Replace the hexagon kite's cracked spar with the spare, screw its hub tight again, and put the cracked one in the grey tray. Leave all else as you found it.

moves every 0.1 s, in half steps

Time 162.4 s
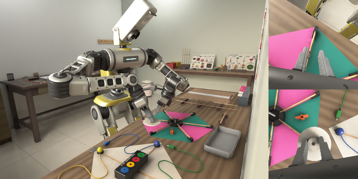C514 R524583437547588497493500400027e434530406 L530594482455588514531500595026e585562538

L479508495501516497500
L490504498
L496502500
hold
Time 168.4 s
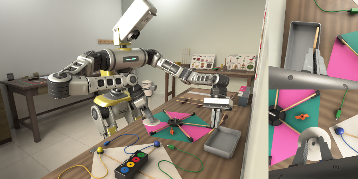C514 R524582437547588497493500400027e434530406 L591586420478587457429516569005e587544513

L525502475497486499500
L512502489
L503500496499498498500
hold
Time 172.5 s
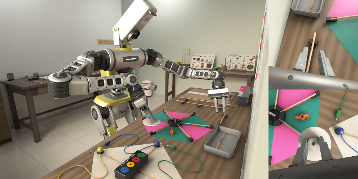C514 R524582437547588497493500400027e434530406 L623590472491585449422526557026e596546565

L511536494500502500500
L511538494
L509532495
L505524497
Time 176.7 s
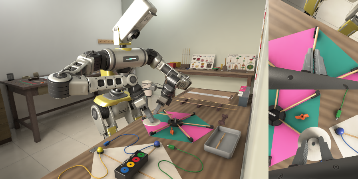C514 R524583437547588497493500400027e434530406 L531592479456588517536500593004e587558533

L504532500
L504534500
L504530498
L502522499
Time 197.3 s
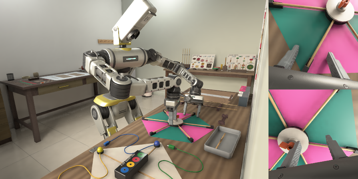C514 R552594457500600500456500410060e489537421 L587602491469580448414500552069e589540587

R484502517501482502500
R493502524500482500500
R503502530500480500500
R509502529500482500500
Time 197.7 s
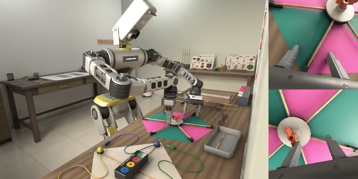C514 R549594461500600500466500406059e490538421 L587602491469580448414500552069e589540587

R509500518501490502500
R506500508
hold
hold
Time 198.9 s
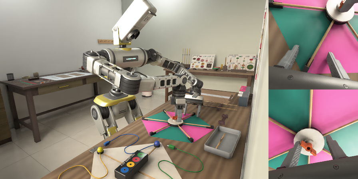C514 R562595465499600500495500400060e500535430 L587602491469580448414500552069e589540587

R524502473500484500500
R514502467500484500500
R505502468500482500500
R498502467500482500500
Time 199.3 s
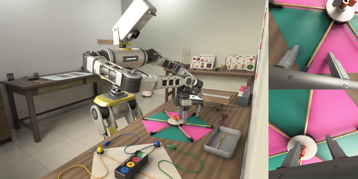C514 R565595459499600500508500400060e500534430 L587602491469580448414500552069e589540587

R489502474500482500500
R481502485500482500500
R477502492500482500500
R477502494500482500500
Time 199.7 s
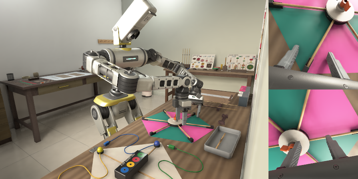C514 R563595456500600500520500402060e497534426 L587602491469580448414500552069e589540587

R476502497500482500500
R475502504501482502500
R481502515501482502500
R488502524500482500500
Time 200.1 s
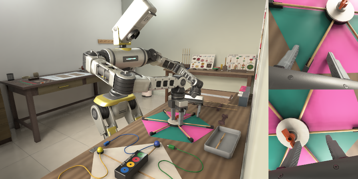C514 R557595456500600500533500406060e493534423 L587602491469580448414500552069e589540587

R494502531500482500500
R498502535501482502500
R511502533501482502500
R522502529500482500500
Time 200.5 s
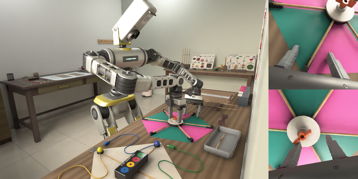C514 R557595463500600500547500412060e496534425 L587602491469580448414500552069e589540587

R530502523500482500500
R532502522500482500500
R534500518500482500500
R534500513500482500500
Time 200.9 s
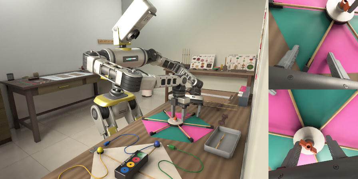C514 R562595467500600499557500418060e502533431 L587602491469580448414500552069e589540587

R535502502500482500500
R534502491500482500500
R532502483500484500500
R527500479502484499500
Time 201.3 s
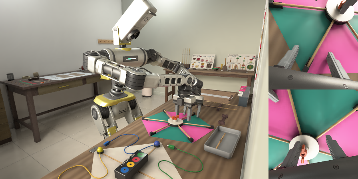C514 R569595467499600500569500427060e506532435 L587602491469580448414500552069e589540587

R515500472500482500500
R503502471500482500500
R493504474500482500500
R489502479500482500500
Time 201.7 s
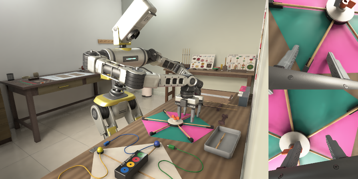C514 R570595462500600500578500437060e505531434 L587602491469580448414500552069e589540587

R484502479500482500500
R482502480500482500500
R478502489498482501500
R476502501498482501500
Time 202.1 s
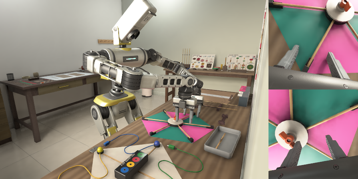C514 R566595458500600500585500448059e501531429 L587602491469580448414500552069e589540587

R473502512501482502500
R474502519501482502500
R481502528501482502500
R487502532500484500500e502508504
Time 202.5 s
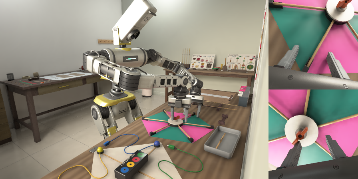C514 R562595461500600500591500458059e499531427 L587602491469580448414500552069e589540587

R485502526500490500500e497508499
R481502515501496502500e492504493
R489504517e498504501
R501504524
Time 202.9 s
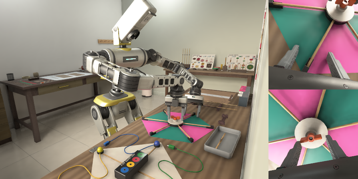C514 R558595466500600500593500464060e498532427 L587602491469580448414500552069e589540587

R506502520500500500500
R506502506
R503502501
hold
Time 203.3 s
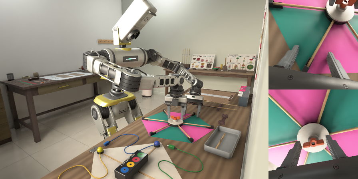C514 R559595469500600500593500464060e500533429 L587602491469580448414500552069e589540587

R502502499500500500477
hold
hold
hold
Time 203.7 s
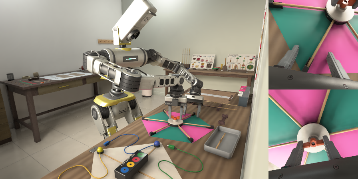C514 R559596469500600500593500464047e500533428 L587602491469580448414500552069e589540587

R502500499501502502500
R502500499500516500500
R502500499500534500500
R502500499500554500500
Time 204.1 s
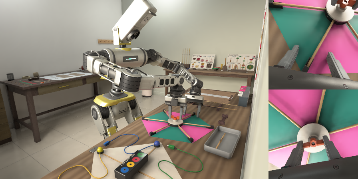C514 R559596469500600500588500453047e500533429 L587602491469580448414500552069e589540587

R502502499500570500500
R502500499500576500500
R502500499500578500500
R502502499500578500500
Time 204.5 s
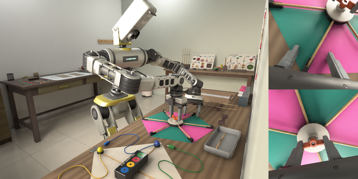C514 R559596469500600500558500418047e499535429 L587602491469580448414500552069e589540587

R500502500500578500500
R500500500500580500500
R500500500500580500500
R500500500500578500500
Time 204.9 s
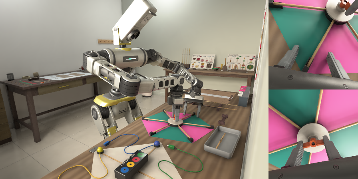C514 R559596469500600500496500400047e499537429 L587602491469580448414500552069e589540587

R500500500500576500500
R500500500500564500500
R500500500500546500500
R500500500500526500500
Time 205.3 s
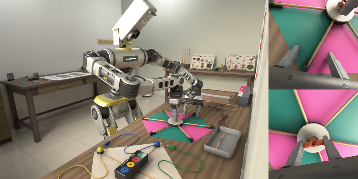C514 R559596469500600500453500412047e498540430 L587602491469580448414500552069e589540587

hold
hold
R502500499500512500500
R502500499500524500500e497512504
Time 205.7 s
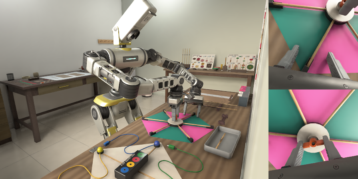C514 R559596469500600500447500415047e498540430 L587602491469580448414500552069e589540587

R502500499500536500500
R502502499498542501500
R502502499498540501500
R502502499500532500500
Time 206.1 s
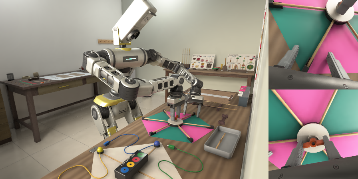C514 R559596469500600500430500428047e497542431 L587602491469580448414500552069e589540587

R500502500500520500500
hold
hold
R502500499501506502521
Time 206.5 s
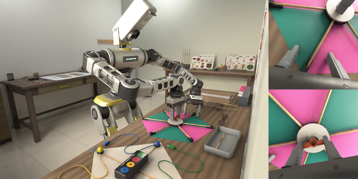C514 R559596469500600500424500435047e497542431 L587602491469580448415500552069e589540587

hold
hold
hold
L500522504
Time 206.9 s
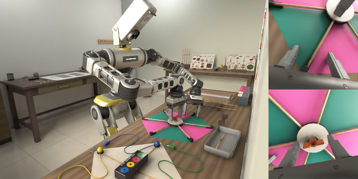C514 R559595469500600500422500437068e497542431 L587602491469580448415500552069e589540587

R503490501 L499512503
R500474500 L501500502
R496450497498500496500 L499478503
R489434492498500492505 L502452504502498499500
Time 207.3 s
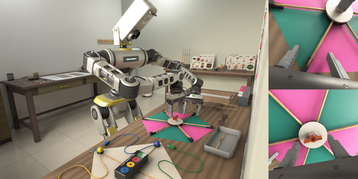C514 R558588468501600499422501437068e498540430 L587599491470581449414500552069e590539588

R470438482499500480500 L513428511
R454450473498500471503 L524418524
R442456467497500465500 L533418532
R443458469497498465503 L536430533
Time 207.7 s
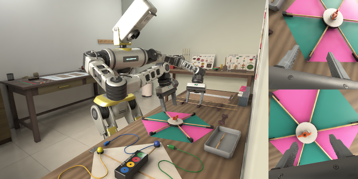C514 R550578463520598498424514437076e485538418 L592584496470581449414500551069e591527592

R447464474497498470500 L529450525
R457470478499500473500 L520468516
R468478483499500480500 L511486508
R480486488498500488500 L504496503
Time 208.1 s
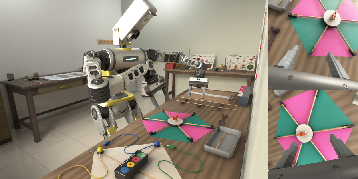C514 R540571458540592497428529437079e469538410 L596576500470581449414500551069e590520595

R491494496
hold
hold
hold
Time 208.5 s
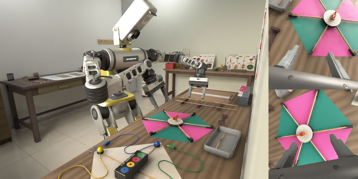C514 R539570458542591496429530436079e467537410 L597576500470581449414500551069e590520595

hold
hold
hold
hold
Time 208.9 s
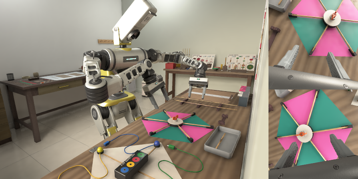C514 R539570458542591496429530436079e467537410 L596576500470581449414500551069e590520595

done
